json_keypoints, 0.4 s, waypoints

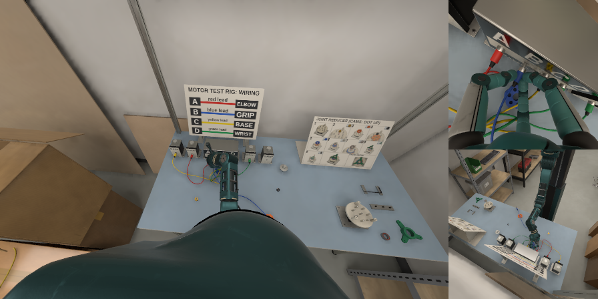R 553 199 54, 52 12 -84, 23 -97 0, 5, tips 0 -21 151, 6 4 154, -4 2 152. Base. Camera 98 20 822, 57 17 -80, 29 -96 0
{"arm": {"points": [490.2, 184.3, 155.6, 550.1, 211.4, 54.5, 555.8, 187.1, 54.4], "thumb": [0.0, -20.9, 150.6], "index": [6.1, 3.5, 153.9], "middle": [-3.8, 2.2, 151.7]}, "base": [0.0, 0.0, 0.000]}

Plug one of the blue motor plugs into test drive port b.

{"arm": {"points": [510.9, 188.4, 154.9, 568.4, 228.1, 54.1, 580.0, 178.5, 54.0], "thumb": [0.0, 3.3, 137.6], "index": [-30.0, -17.6, 119.8], "middle": [29.0, -16.7, 120.7]}, "base": [0.1, 0.0, 0.000]}
